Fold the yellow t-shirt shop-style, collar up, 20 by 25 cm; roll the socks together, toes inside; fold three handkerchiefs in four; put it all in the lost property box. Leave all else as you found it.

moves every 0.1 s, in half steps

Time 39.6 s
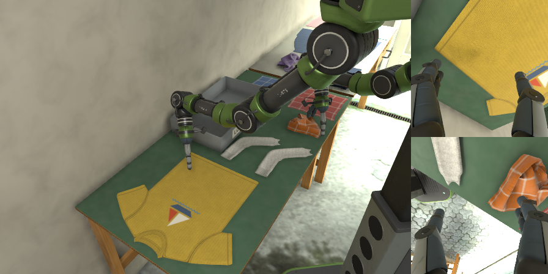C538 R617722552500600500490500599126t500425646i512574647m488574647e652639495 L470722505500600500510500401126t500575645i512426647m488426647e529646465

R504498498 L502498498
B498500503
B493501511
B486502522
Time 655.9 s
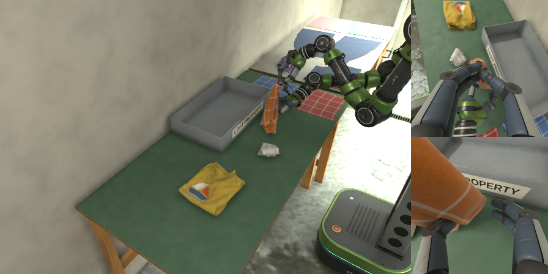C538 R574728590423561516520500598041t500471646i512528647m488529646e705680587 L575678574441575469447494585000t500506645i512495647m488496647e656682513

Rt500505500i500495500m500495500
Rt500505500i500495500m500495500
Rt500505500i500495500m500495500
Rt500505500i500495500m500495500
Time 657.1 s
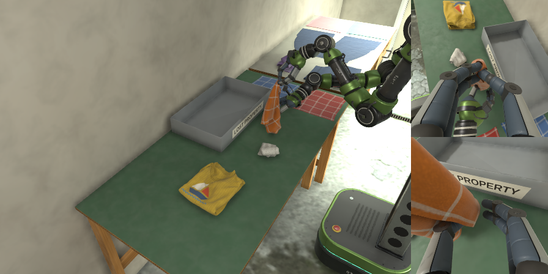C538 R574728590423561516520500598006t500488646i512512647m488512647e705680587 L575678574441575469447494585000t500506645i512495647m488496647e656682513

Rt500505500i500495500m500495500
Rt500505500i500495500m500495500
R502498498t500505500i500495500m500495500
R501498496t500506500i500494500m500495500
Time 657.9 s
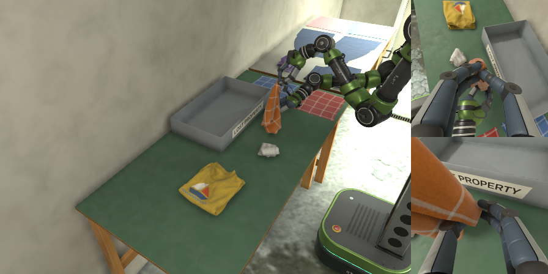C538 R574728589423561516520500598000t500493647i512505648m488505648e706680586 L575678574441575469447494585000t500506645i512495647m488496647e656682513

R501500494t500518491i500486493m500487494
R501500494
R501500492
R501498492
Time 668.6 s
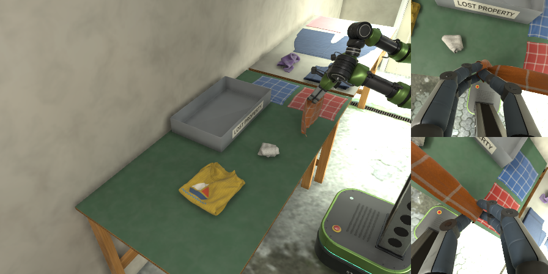C538 R634684584462588528491467594000t500495646i512504648m488504647e736657583 L604684543466591526553496585000t500506645i512495647m488496647e693653485

R487542512495500495500 L487544510491500489500
R480536517497500494500 L480536517493500491500
R471530522497500494500 L471530522495500493500
R461526529495500495500 L461524529495500495500
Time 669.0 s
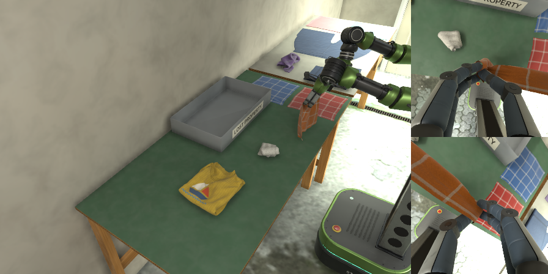C538 R631690587465590526491469595000t500495646i512504648m488504647e732657583 L601690546471593522553496585000t500506645i512495647m488496647e687655486

R454524534495500495500 L456522532497500494500
R452522536495500495500 L452522534498500496500
R452522536495500493500 L452522536498500496500
R452524534 L452524536496500497500
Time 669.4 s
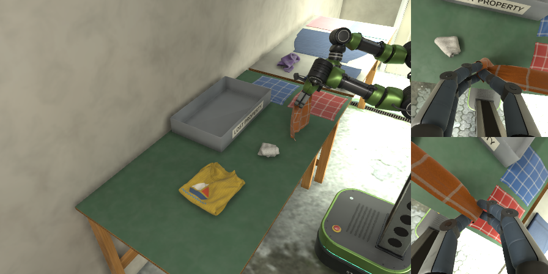C538 R623694593469592523489472595000t500495646i512504648m488504647e723657584 L593694552474594520553497585000t500506645i512495647m488496647e677657490

R452528534495500495500 L452528536496500497500
R452534536495500495500 L452534536498500496500
R452538536495500495500 L452540536
R452544536495500495500 L452544536
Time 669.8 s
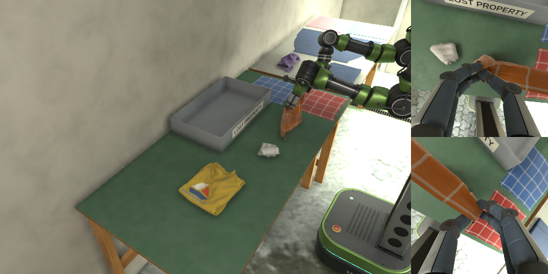C538 R615700599472594521489475596000t500495646i512504648m488504647e714655587 L585700558476595518553497585000t500506645i512495647m488496647e667657494

R452548536495500495500 L452548534
R454550534495500495500 L454550534
R456550534497500494500 L458552532
R460550531497500494500 L460550531
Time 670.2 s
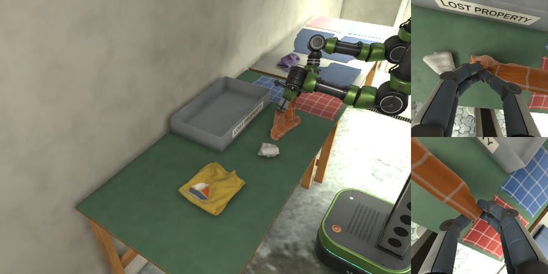C538 R607708605475595519488478597000t500495646i512504648m488504647e704652590 L577708563476595518553497585000t500506645i512495647m488496647e659657498

R462550531497500494500 L461550529
R465546529495500495500 L465546527
R469542524495500495500 L471542522
R480528515 L482528514
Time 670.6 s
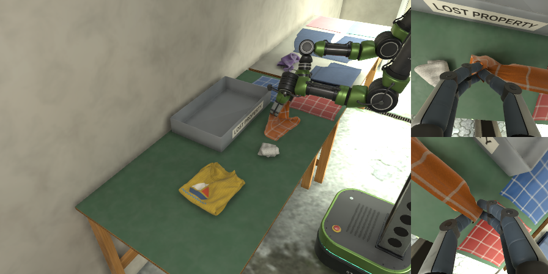C538 R601716609478596516487481597000t500495646i512504648m488504647e695648593 L571716568476595519553497585000t500506645i512495647m488496647e652656502

hold
hold
L502498500
hold
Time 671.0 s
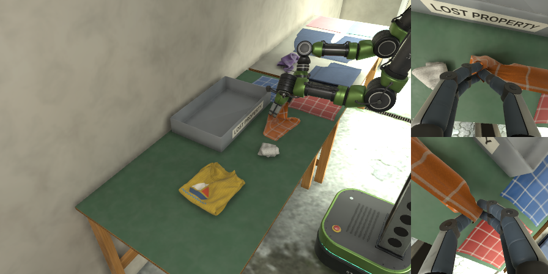C538 R600717610479596516487481597000t500495646i512504648m488504647e692647594 L570717568476595519553497585000t500506645i512495647m488496647e651655503

hold
R513464492504498501500 L513464492502500498500
R524430485508498503500 L524430483501502496500
R539404475513498504500 L537404473503502494500
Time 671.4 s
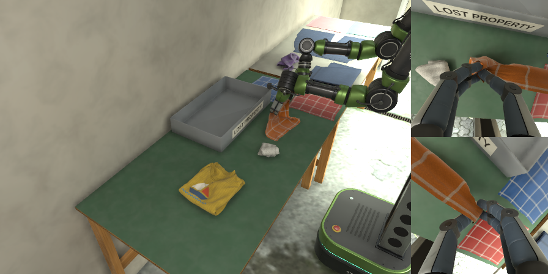C538 R602711608478596518486479597000t500495646i512504648m488504647e695648593 L572711567477595519553495585000t500506645i512495647m488496647e652656502

R548402470515498506500 L544400468503502492500
R552410465517496506500 L548408466503502492500
R554422465517496506500 L548420466501502490500
R554440463517496504500 L550438463501502490500
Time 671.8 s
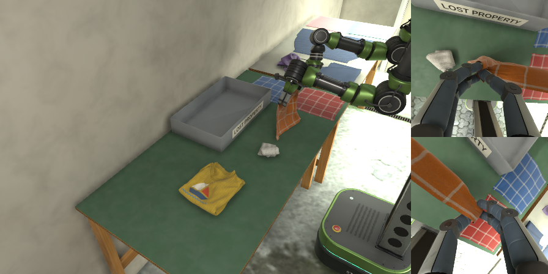C538 R609698604474593525486470594000t500495646i512504648m488504647e704653589 L578698562481596521554492584000t500506645i512495647m488496647e657657499

R556456463515498504500 L551454461501502490500
R561472458513498504500 L559472456503502492500
R568482453510498503500 L567482453503502492500
R576490448510498503500 L574490448503502492500
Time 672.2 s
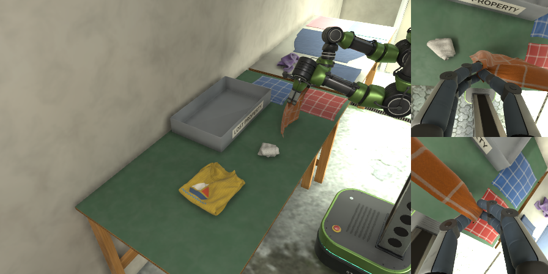C538 R619692596472590533485462591000t500495646i512504648m488504647e715655585 L589692554487596523554488583000t500506645i512495647m488496647e664657496

R579494443508498501500 L579492443503502490500
R583496441508498501500 L581494441503502490500
R583496441508498501500 L581496441503502490500
R580498445508498501500 L578498446501502492500
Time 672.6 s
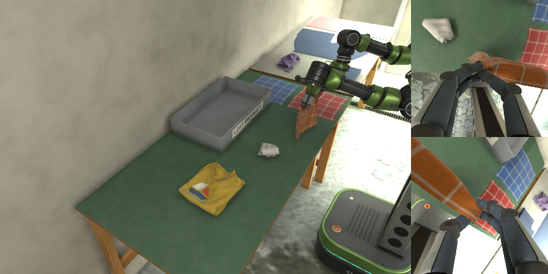C538 R632691587471588537484458589000t500495646i512504648m488504647e728657583 L601691545492597525554483583000t500506645i512495647m488496647e675657491

R574498448508498501500 L574498448501502492500
R567500453 L567500453501502492500
R563502456 L561502456499502492500
R559506458502500498500 L557504458499500492500
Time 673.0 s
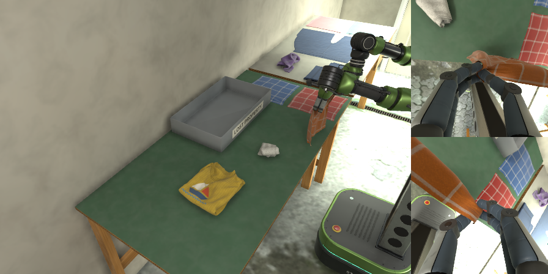C538 R642691580470587539484455588000t500495646i512504648m488504647e738657584 L611691538496597525554481582000t500506645i512495647m488496647e686655490

R555508461502500498500 L555506461497500490500
R552510463502500498500 L552510463497500490500
R548512468502500498500 L546512468
R539514473502500498500 L539514473499500492500
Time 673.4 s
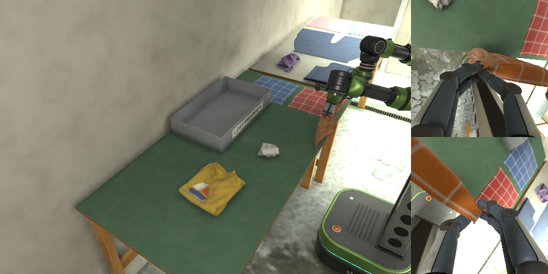C538 R651693573471587541483454587000t500495646i512504648m488504647e745656586 L620693531501597524553479582000t500506645i512495647m488496647e694653490

R531518478504500498500 L529516478497500492500
R520522485505496491500 L520520485494502489500
R515526490506490483500 L513526490493502489500
R507532493507484477500 L509534495492500487500
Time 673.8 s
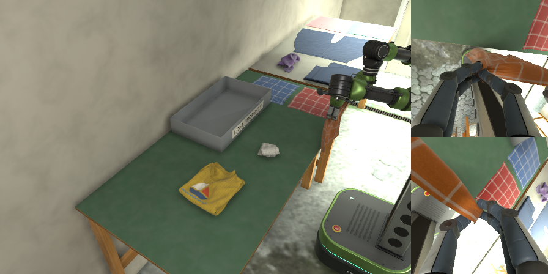C538 R654696571474587542480452586000t500495646i512504648m488504647e746656587 L623696529506597522553479582000t500506645i512495647m488496647e696653490

R505542493507482475500 L505542495490500487500
R505550493509482475500 L505552495490500487500
R505558495509482475500 L505558495490500487500
R505566495509482475500 L506566497490500487500
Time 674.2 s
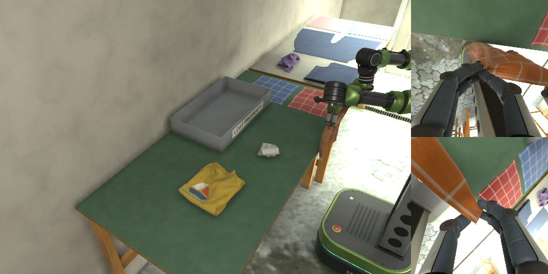C538 R655705570483588544463453580000t500496646i512504648m488504647e741657585 L624705528514598516551479584000t500506645i512495647m488496647e693653490

R504572498507482473500m500489494 L504572498490500487500
R504578498507482473500 L504578499490500487500i500513494
R502576498507484475500 L502576500491500489500
R502556500506488483500 L502556500493500493500
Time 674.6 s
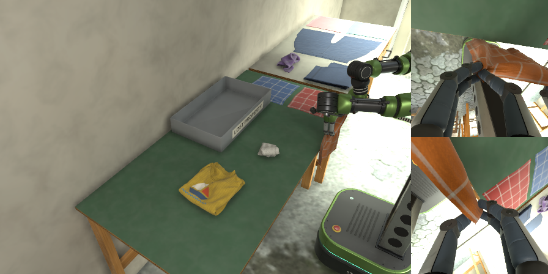C538 R656718569492588547449456574000t500496646i512504648m488504647e734657583 L625717528521597511549480585000t500506645i512495647m488496647e689655490

R502530500
R502510500
L504500499500500500500
hold
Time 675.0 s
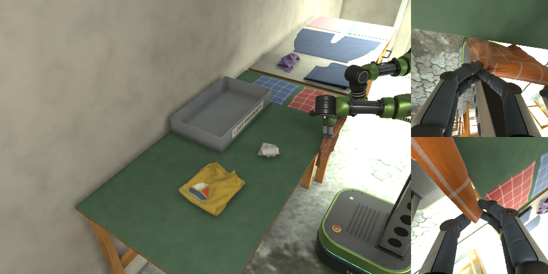C538 R656720569493588547446457572000t500496646i512504648m488504647e732657583 L625720528522597510549481585000t500506645i512495647m488496647e687655490

hold
hold
L500500500
hold
hold
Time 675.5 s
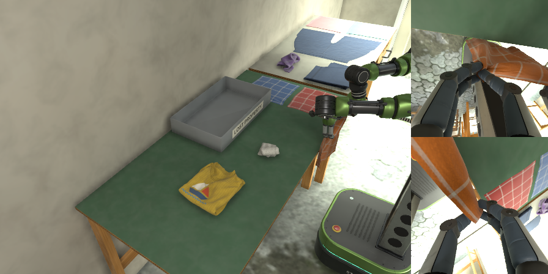C538 R656720569493588547446457572000t500496646i512504648m488504647e732657583 L625720528522597510549480585000t500506645i512495647m488496647e687655490

hold
hold
hold
hold
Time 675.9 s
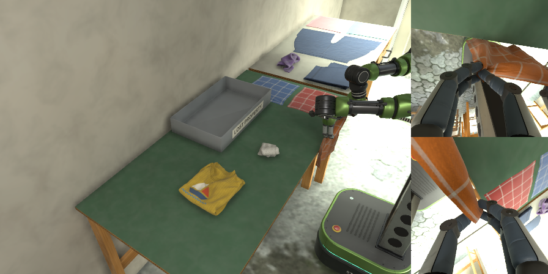C538 R656720569493588547446457572000t500496646i512504648m488504647e732657583 L625720528522597510549480585000t500506645i512495647m488496647e687655490

hold
hold
hold
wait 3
R487508512 L487506510
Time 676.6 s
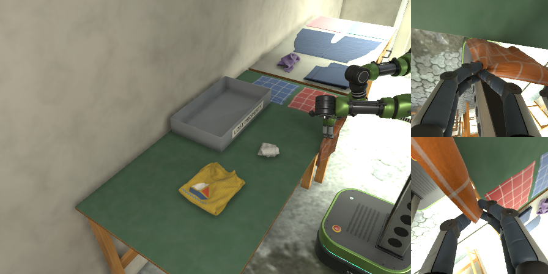C538 R656720569493588547446457572000t500496646i512504648m488504647e732657583 L625720528522597510549480585000t500506645i512495647m488496647e687655490

R473516522498500498500 L473514522
R460522531498500496500 L460522531
R456522534498500496500 L456524534
R456522536498500496500 L456524534
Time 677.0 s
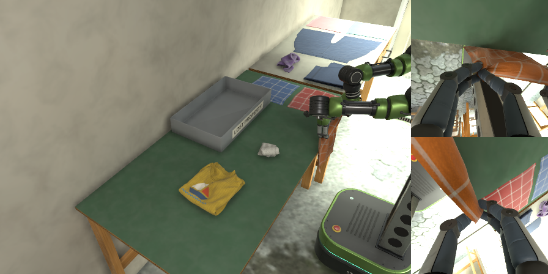C538 R651723573494588546446458573000t500496646i512504648m488504647e727657582 L620723532522597509549481585000t500506645i512495647m488496647e681656491

R456520534498502496500 L456520532
R458518534498502496500 L458518532
R458514532498502496500 L458514532
R460512531498500496500 L460510531
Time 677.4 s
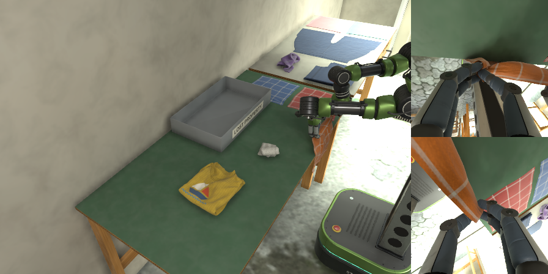C538 R643726579497589545446461574000t500496646i512504648m488504647e720656581 L612726537522597509549480585000t500506645i512495647m488496647e672657493

R460508531498500496500 L458506532
R460504531498500498500 L460504531
R460500531 L460502531502500502500
R461498529 L462500531
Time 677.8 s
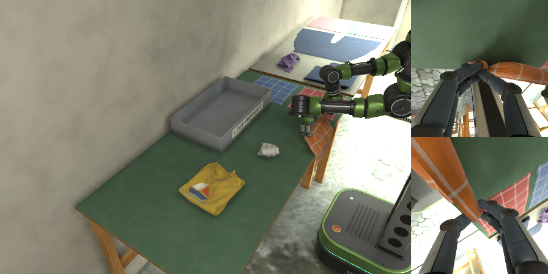C538 R636728584498590544445463575000t500496646i512504648m488504647e712655581 L605727542522597510549480585000t500506645i512495647m488496647e664657495

R459498529 L461498529
R461498529500502500500 L461498529
R461498529 L461496529500500502500
R462498531 L461498529
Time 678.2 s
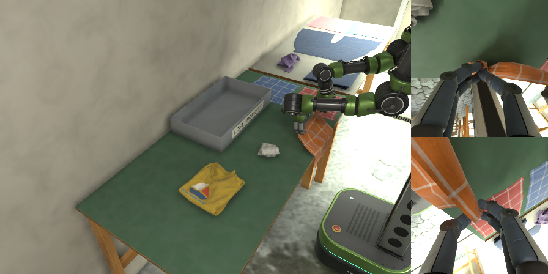C538 R630727589499590544446463575000t500496646i512504648m488504647e705653582 L599727547522597510549480585000t500506645i512495647m488496647e657657498

R461498529498500500500 L463498529502500504500
R461498529 L463498529
R463498529 L463498529
R463496529500502500500 L463496527
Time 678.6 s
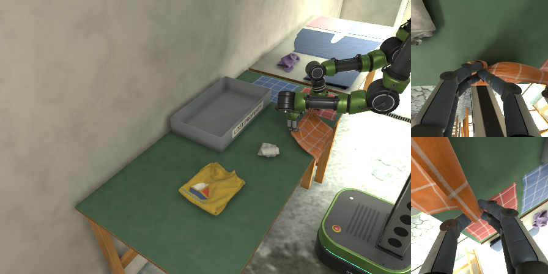C538 R623727594499590543446464576000t500496646i512504648m488504647e698651583 L592727552520597511550480584000t500506645i512495647m488496647e651655501

R463496529 L463496527
R463496527 L463496527500500502500
R465496527 L465496529
R465496527498502500500 L465496529
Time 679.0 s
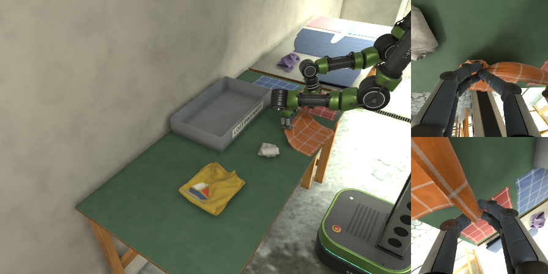C538 R617727598500590543446464576000t500496646i512504648m488504647e691647585 L586727556520597511550480584000t500506645i512495647m488496647e644654504

R465496527 L465496527502500502500
R465496527 L465496527
R465496527 L465496527
R467496526 L467496526500500502500
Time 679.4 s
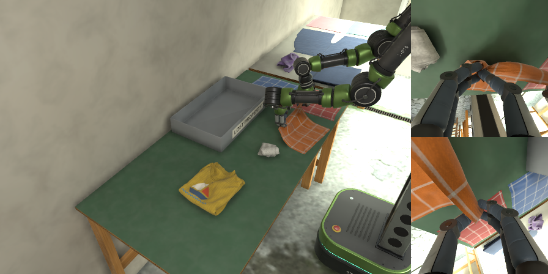C538 R611727603500591542447464577000t500496646i512504648m488504647e684643587 L580727561519597512550480584000t500506645i512495647m488496647e637651507

R467494526500500500500 L467494526
R467494526 L467494526501498504500
R469494526500502500500 L471494524
R480494519 L480494517502500502500
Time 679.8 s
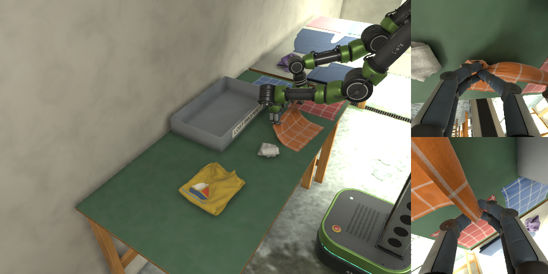C538 R606726607500591542447464577000t500496646i512504648m488504647e676638589 L575726565518598512550480584000t500506645i512495647m488496647e631649510

R491496509 L489496509
hold
hold
hold
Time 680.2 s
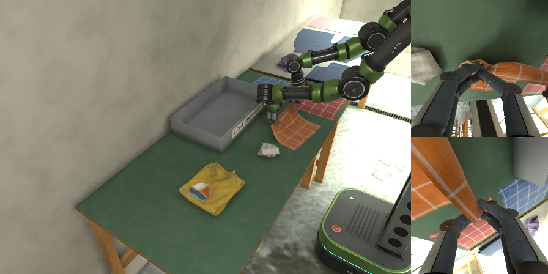C538 R603726608501591542448464577000t500496646i512504648m488504647e674636589 L572726566518597513550479584000t500506645i512495647m488496647e629647511

hold
hold
L502498502
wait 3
R511498493502504504500 L509498495501500504500
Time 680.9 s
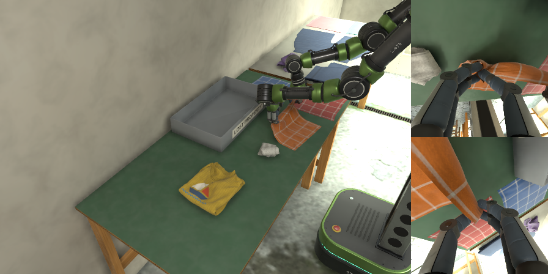C538 R603726608501591542447464577000t500496646i512504648m488504647e674636589 L572726567518597513550479584000t500506645i512495647m488496647e629647511

R520498485505506505500 L515498490503502506500
R527498478505508509500 L520500483505502507500
R531498476507510511500 L524500481507504509500
R531498474507510511500 L524500481507502509500
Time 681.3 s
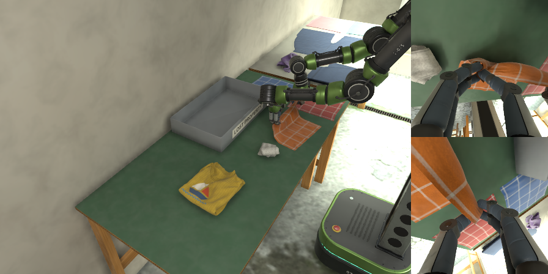C538 R606726606499590544451461578000t500496646i512504648m488504647e681641587 L574726565515598515551479583000t500506645i512495647m488496647e634650509

R531498474507510511500 L524502481507504509500
R529498472507510511500 L523504479505502509500
R529500474507510511500 L523504479505504509500
R531502472508510513500 L525506477505504509500
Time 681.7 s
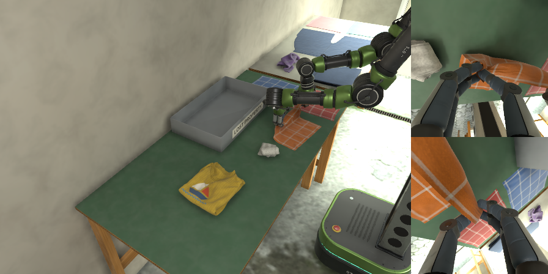C538 R610726602496588548458455579000t500496646i512504648m488504647e689647585 L577727562511598518554479582000t500506645i512496647m488496647e640653505

R532506470510508513500 L527508474505506507500
R534510467510508513500 L527514474505506507500
R532516468510508513500 L527516472503506508500
R532520468509510511500 L529522472503506510500
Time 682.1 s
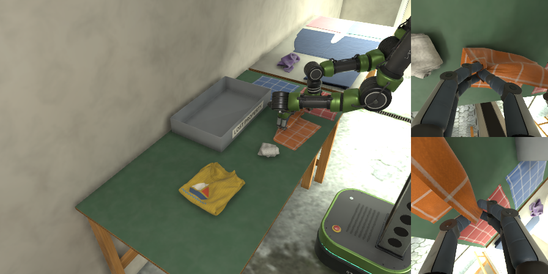C538 R615727596492584554466447578000t500496646i512504648m488504647e698650582 L582729557506598521557479579000t500506645i512496647m488496647e646654502

R532524468510510513500 L527522472503506510500
R530524468510510513500 L527524472503506510500
R530526470510508513500m500489495 L525522475503506508500
R527522472509508511500 L523522477
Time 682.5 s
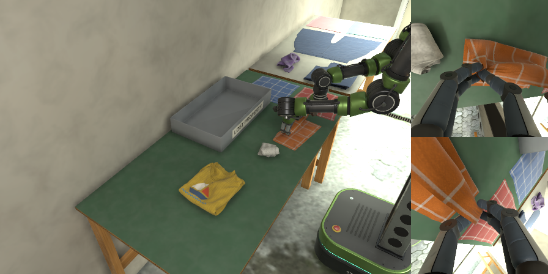C538 R620731591490580559474441577000t500496646i512504648m488504647e704653580 L585733553502597523561481577000t500506645i512496647m488496647e652656499

R525522477507508507500 L519520479501504504500
R523520477505508505500 L520520481
R523522479505506505500 L518520482498504502500
R523522479505506505500 L516520484498504502500
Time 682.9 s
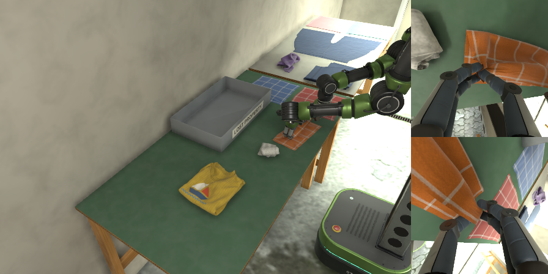C538 R623735587490578562480437575000t500496646i512504648m488504647e707653579 L588737549501597523563481576000t500506645i512496647m488496647e654656498

R522522481505506505500 L516520484498504502500
R520520481503508506500 L514520484498504502500
R518520484503508508500 L514520484
R516520484505508507500 L512520486498504500500
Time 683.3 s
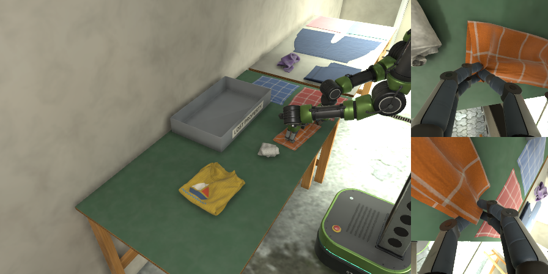C538 R626738584490576564485435574000t500496646i512504648m488504647e709654578 L590740547500597522565483574000t500506645i512496647m488496647e655656498

R516520486505506505500 L511520489
R511514491
R507508495
hold
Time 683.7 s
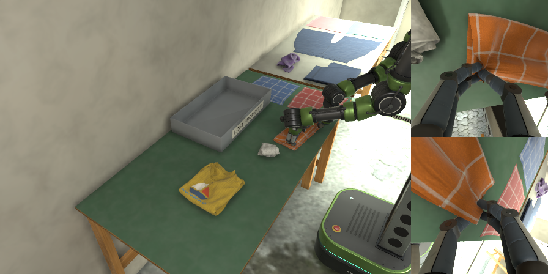C538 R628741582490574566488433573000t500496646i512504648m488504647e709654577 L591743545501598522566483574000t500506645i512496647m488496647e655656498

hold
hold
R504504501 L502502500492502503500
R504508503 L502506500483504506500
R506512503 L500508500477504507500
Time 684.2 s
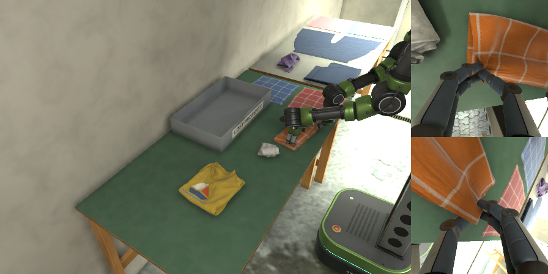C538 R628742582490574566488433573000t500496646i512504648m488504647e709654577 L591743545500598518566486574000t500506645i512496647m488496647e655656498

R504512503 L500508500475504507500
R504510501
hold
L502500500496500502500
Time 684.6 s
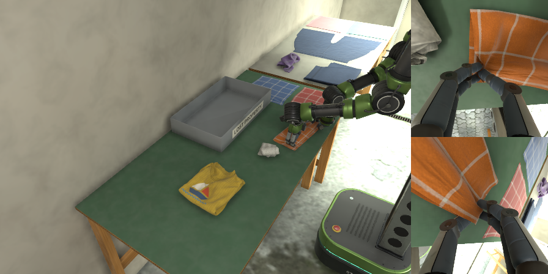C538 R629744583490574566488433573000t500496646i512504648m488504647e708654577 L591744545497600508568496573000t500506645i512496647m488496647e655656499

hold
R504498501
hold
hold
